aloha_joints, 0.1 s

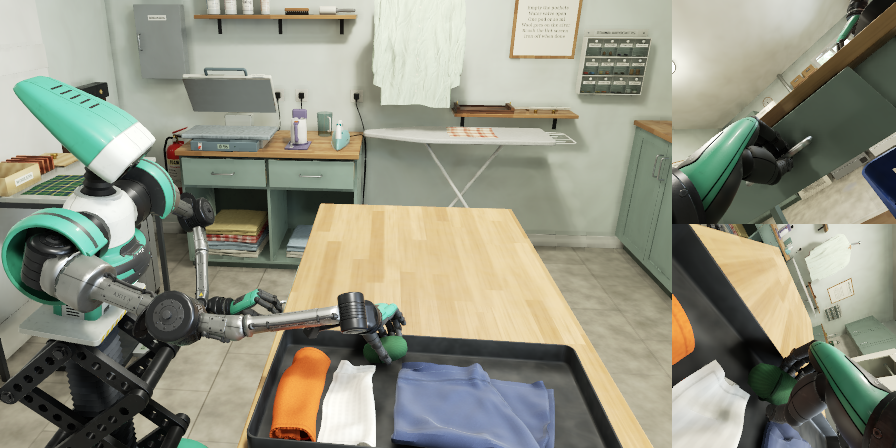R joints 79 18 -35 36 87 -72 -96, 726 -150 195, 42 18 -89, 1 98 20, 48, tips 15 9 125, 21 72 126, 4 70 126, -13 68 121, -28 90 109. L joints 31 61 -90 115 -79 -81 123, 420 198 43, 87 1 -49, -49 4 -87, 0, tips 15 -42 123, 21 -53 125, 4 -51 124, -12 -54 121, -28 -53 109. Torso joints 220. Base. Camera 697 -1182 879, -7 93 -37, 100 8 0
[0.536, 1.065, -1.567, 2.005, -1.378, -1.411, 2.152, 0.00, 0.015, -0.042, 0.123, 0.021, -0.053, 0.125, 0.004, -0.051, 0.124, -0.012, -0.054, 0.121, -0.028, -0.053, 0.109, 1.373, 0.309, -0.614, 0.620, 1.521, -1.260, -1.668, 0.50, 0.015, 0.009, 0.125, 0.021, 0.072, 0.126, 0.004, 0.070, 0.126, -0.013, 0.068, 0.121, -0.028, 0.090, 0.109, 0.220, 0.000, 0.000, 0.000]

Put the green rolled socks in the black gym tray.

[0.535, 1.065, -1.566, 2.004, -1.377, -1.414, 2.169, 0.00, 0.017, -0.070, 0.109, 0.021, -0.046, 0.122, 0.004, -0.047, 0.121, -0.011, -0.050, 0.120, -0.024, -0.046, 0.106, 1.376, 0.307, -0.614, 0.615, 1.520, -1.260, -1.670, 0.34, 0.016, 0.018, 0.125, 0.020, 0.067, 0.125, 0.004, 0.067, 0.124, -0.013, 0.068, 0.121, -0.028, 0.090, 0.109, 0.220, 0.000, 0.000, 0.000]
